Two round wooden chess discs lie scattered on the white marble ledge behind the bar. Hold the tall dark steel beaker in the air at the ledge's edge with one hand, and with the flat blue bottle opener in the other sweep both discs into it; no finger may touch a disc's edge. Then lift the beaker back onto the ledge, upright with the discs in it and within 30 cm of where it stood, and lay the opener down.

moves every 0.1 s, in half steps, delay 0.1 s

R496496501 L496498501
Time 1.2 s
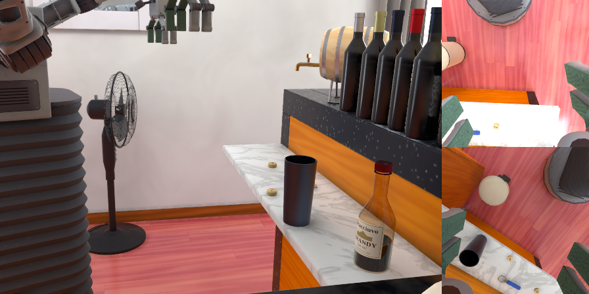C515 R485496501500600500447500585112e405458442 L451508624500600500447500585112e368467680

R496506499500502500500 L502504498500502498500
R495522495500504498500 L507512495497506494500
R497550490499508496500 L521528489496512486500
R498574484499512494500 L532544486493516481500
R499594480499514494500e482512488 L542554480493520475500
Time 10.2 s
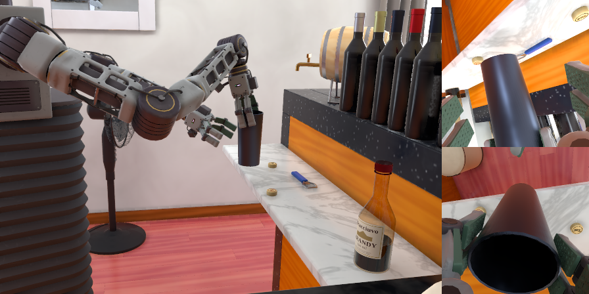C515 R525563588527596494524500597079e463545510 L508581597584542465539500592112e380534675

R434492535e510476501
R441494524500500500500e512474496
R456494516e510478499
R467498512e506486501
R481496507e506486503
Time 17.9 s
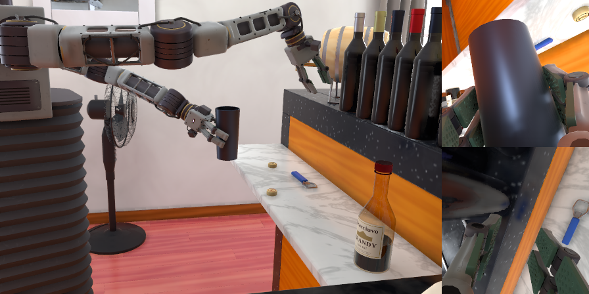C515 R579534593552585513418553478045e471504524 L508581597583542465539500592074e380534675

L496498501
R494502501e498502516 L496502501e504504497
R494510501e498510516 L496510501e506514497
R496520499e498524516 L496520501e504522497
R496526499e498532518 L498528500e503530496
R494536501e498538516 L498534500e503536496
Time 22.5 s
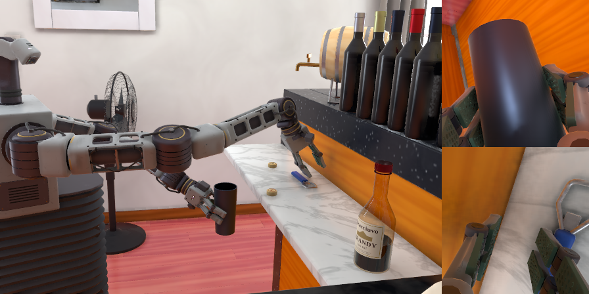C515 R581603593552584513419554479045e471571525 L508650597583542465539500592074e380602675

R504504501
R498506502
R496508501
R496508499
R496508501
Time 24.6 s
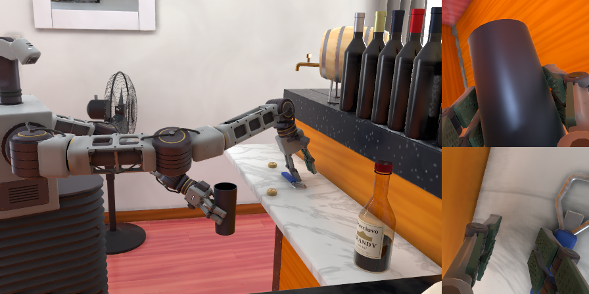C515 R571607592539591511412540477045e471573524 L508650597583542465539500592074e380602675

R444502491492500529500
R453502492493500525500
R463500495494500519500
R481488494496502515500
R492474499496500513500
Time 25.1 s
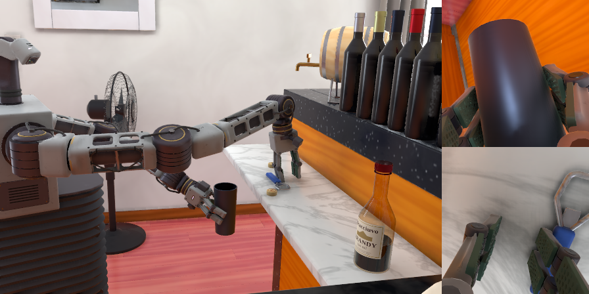C515 R559609590517598505405518475045e471572527 L508650597583542465539500592074e380602675

R477474507496500515500
R452486515496500515506
R438500518496500513500
R434510519496500513500
R450510515
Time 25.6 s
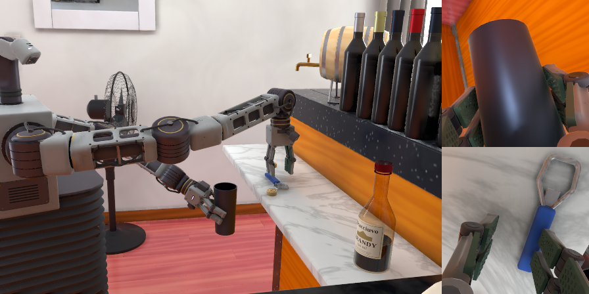C515 R552606592504600501403504474051e469569533 L508650597583542465539500592074e380602675

R475504507
R492498501500500502500
hold
hold
hold
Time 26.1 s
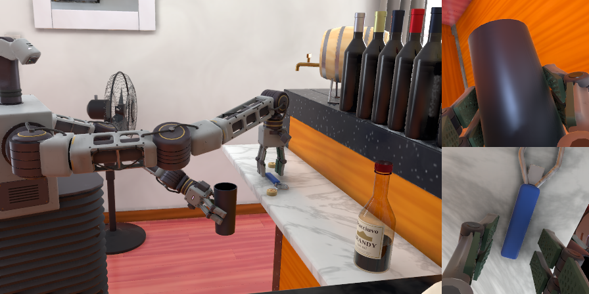C515 R546607595500600500403500474051e470571531 L508650597583542465539500592074e380602675

hold
hold
R498498498
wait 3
R496498497
R499500494
R501502492
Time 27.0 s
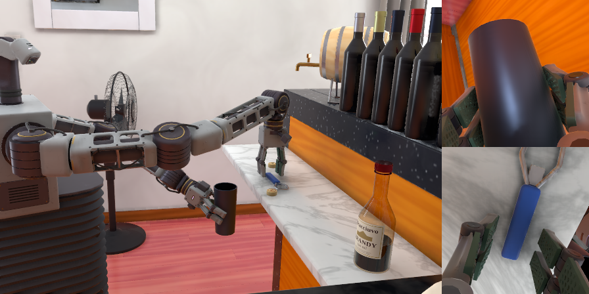C515 R546608594500600500403500474051e470572531 L508650597583542465539500592074e380602675

R499504494
R497508496
R496508501
R496508501e497498508
R494506501
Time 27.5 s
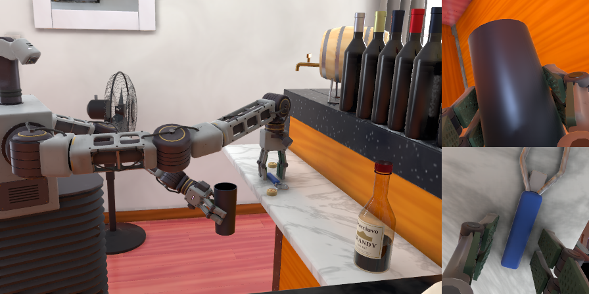C515 R547610593500600500403500474051e470573530 L508650597583542465539500592074e380602675

R496506499
R496510499
R496496499
hold
hold
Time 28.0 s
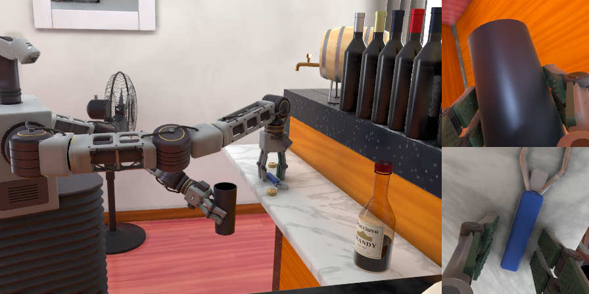C515 R547611593500600500403500474051e470572530 L508650597583542465539500592074e380602675

R494496501
hold
hold
R496494501
R496492501500500500460
R496492499500500498460
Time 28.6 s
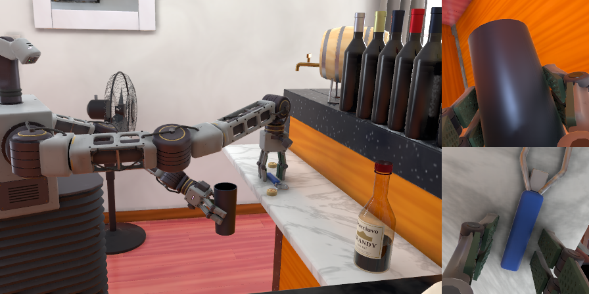C515 R547611593500600500403500474051e470572530 L508650597583542465539500592074e380602675

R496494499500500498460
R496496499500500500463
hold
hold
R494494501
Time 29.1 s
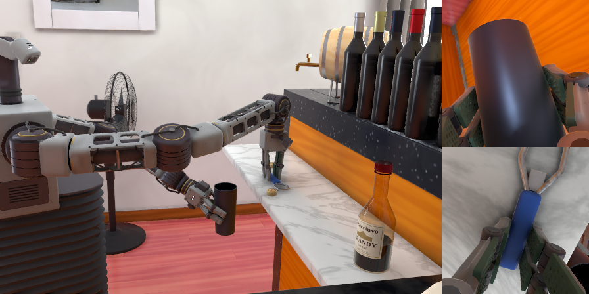C515 R547610593500600500403500474022e470572530 L508650597583542465539500592074e380602675

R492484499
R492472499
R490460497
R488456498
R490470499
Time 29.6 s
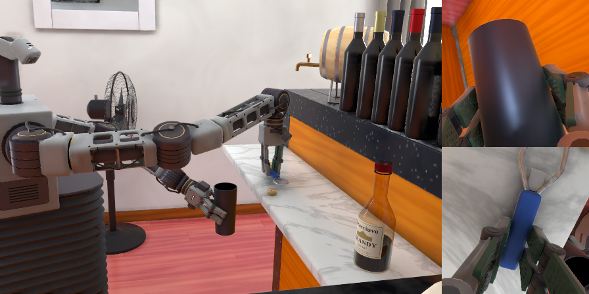C515 R546605593500600500403500474023e470570529 L508650597583542465539500592074e380602675

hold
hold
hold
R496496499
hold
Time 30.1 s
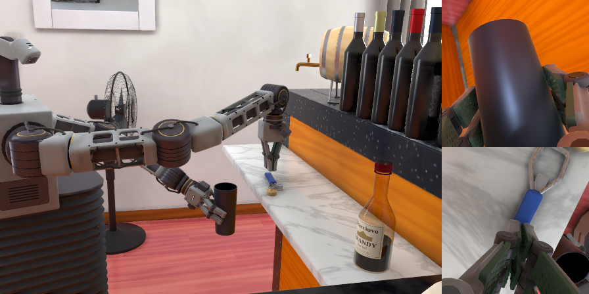C515 R545602593500600500403500474000e470569529 L508650597583542465539500592074e380602675

hold
R496498501500502500540
R496502499500504500540
R496506499500508500540
R496508499500510500540
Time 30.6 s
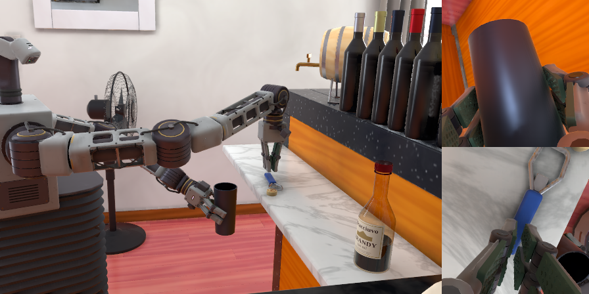C515 R545603593500600500403500476018e470569529 L508650597583542465539500592074e380602675

R496508499500512500524
R497506496500510498500
R497508496500510498500
R496508499500508500500
R496508501
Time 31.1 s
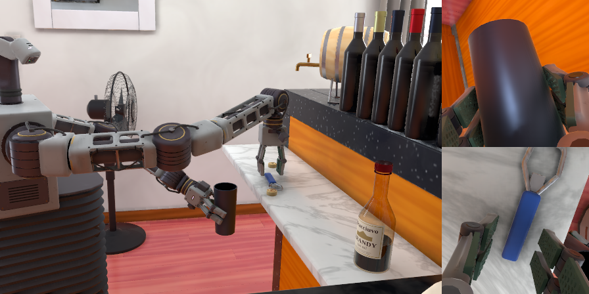C515 R546606592501600500401501486051e470571528 L508650597583542465539500592074e380602675

R496508501500502500500
R496508499
R496508499
R496506501
R496508501
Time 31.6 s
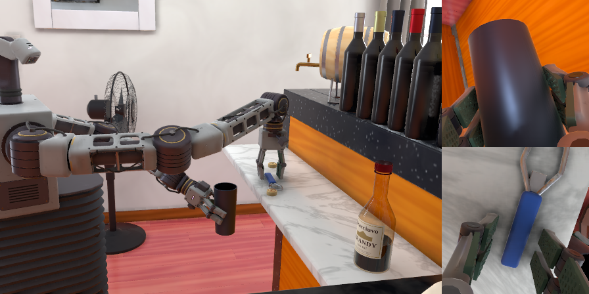C515 R546609592500600500401500487051e471573527 L508650597583542465539500592074e380602675

R496508501
R496508499
R496508499
R496496501
hold
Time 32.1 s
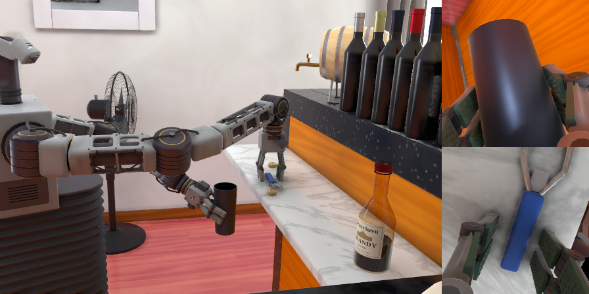C515 R546611592500600501401500487051e471574527 L508650597583542465539500592074e380602675

hold
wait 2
R496496499
R496496499500500500460
R496496499500500500460
R494496501498500500460
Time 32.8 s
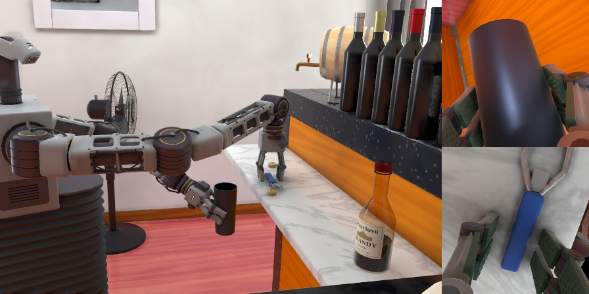C515 R546611592500600500401500487050e471574527 L508650597583542465539500592074e380602675

R494498501498500500462
hold
hold
R496498499
R496488499
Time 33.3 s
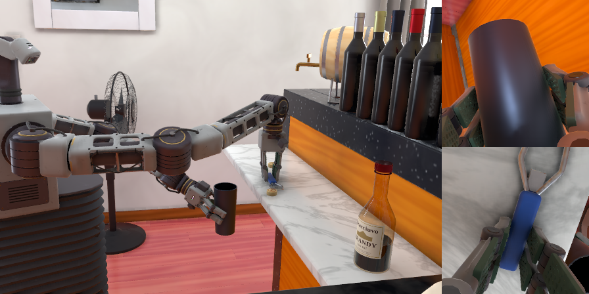C515 R545611592500600500401500487022e471574528 L508650597583542465539500592074e380602675

R496474499
R496460501
R496454501
R496466501
hold
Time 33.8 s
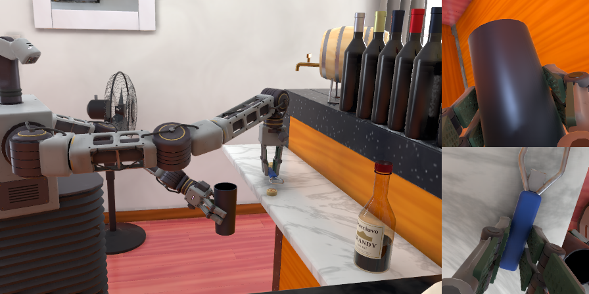C515 R546604592500600500401500487022e470571529 L508650597583542465539500592074e380602675

R496496499
hold
L498496500
R499494506504504497500 L505496505
R502490514505508493500 L512496511
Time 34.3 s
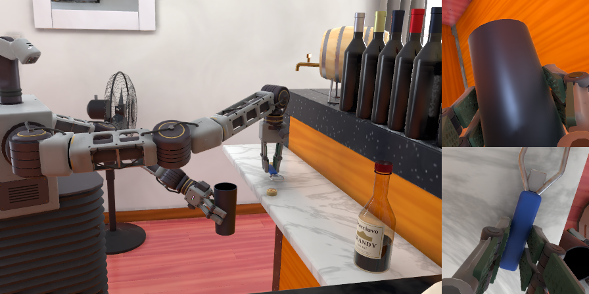C515 R546603592500600500401500487022e470570529 L508650597583542465539500592074e380602675

R507486525509516489500 L524496517500498500500
R513482535512522484500 L533496522
R518478542516526482500 L533496522
R518476544519528479500 L522496517500498498500
R518476546522530481500 L512494511
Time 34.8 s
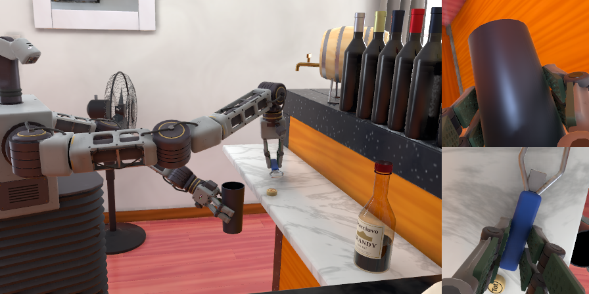C515 R549600599511599508401511504022e470570530 L516650601583543465538500592074e384598672

R518476544522530483500
R518476546522528483500
R518474544522528483500
R518472544524528485500
R518470544524526485500
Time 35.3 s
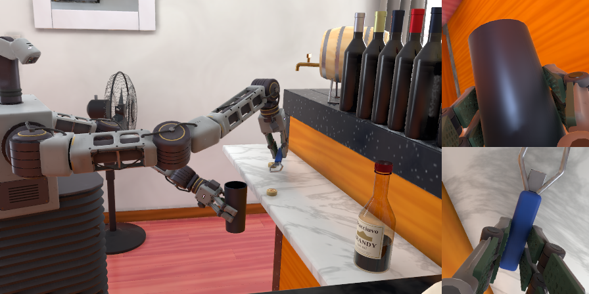C515 R555594612530593522408522534022e470571531 L517650602584542466538500593074e384598671

R518470546526526484500e498496516
R518470544528524486500
R518470544529524488500
R518472544529524488500
R518476544529522488500
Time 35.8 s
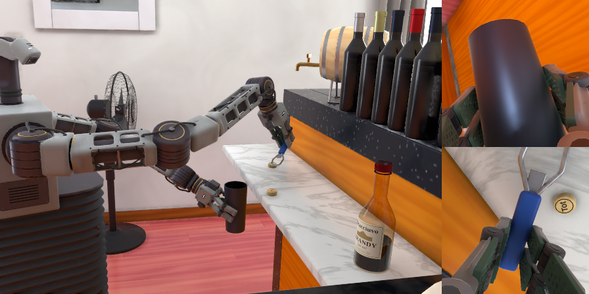C515 R561587624547581534422520560022e469571533 L517650602584542466538500593074e384598671

R518478544531522488500
R518480544533522490500
R518484542533520490500
R515490534527516492500
R510494527521512493500
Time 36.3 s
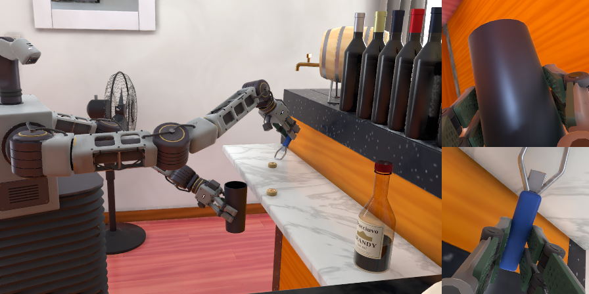C515 R567583636562565544438507578022e468574537 L517650602584542466538500593074e384598671

R502494516512506496500
R499496506
R498496500502500500500
hold
R496496499
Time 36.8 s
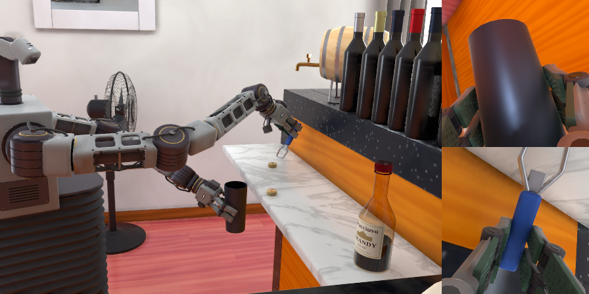C515 R569582640566559547442500582022e468575539 L517650602584542466538500593074e384598671

hold
hold
R496502499
R496510497
R493518495498502498500
R493522495
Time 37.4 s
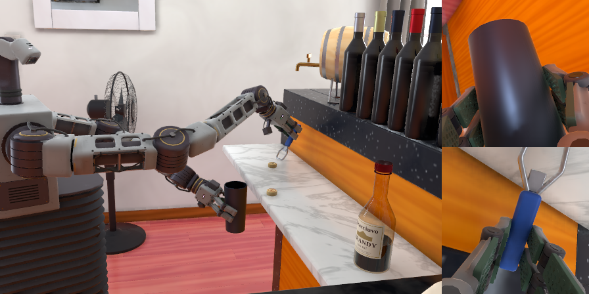C515 R569584639566559547443500582022e468576538 L517650602584542466538500593074e384598671

R489516495
R483508490
R471502482499500504500
R460502475497500506500e508506467
R451502468493500511500
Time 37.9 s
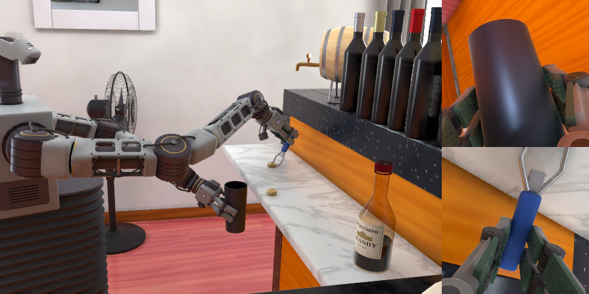C515 R564588635565561545443500582022e470580530 L517650602584542466538500593074e384598671

R447506465490500515500
R443508463488500518500
R443510463486500518500
R447510467488500518500
R454508470490500515500
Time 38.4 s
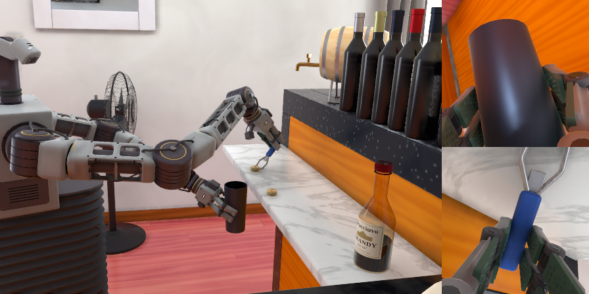C515 R551591627557572539443500582022e471582522 L517650602584542466538500593074e384598671

R458506475490500513500
R465504478491500511500
R469500482493500511500e501492496
R473494481495500509500
R486480474497504506500 L498496498
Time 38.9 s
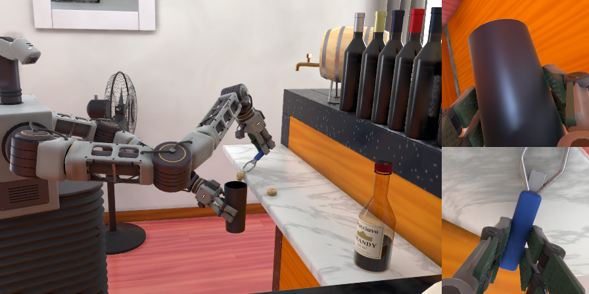C515 R542594620549581533443500582022e471582517 L517650602584542466538500593074e384598671

R503470461497512506500 L499496494
R520470441497520506500 L501496478500502500500
R532480421497528508500 L506496457
R542490404499534508500 L513496430500502500500
R545496399499538506500 L516496411500504500500
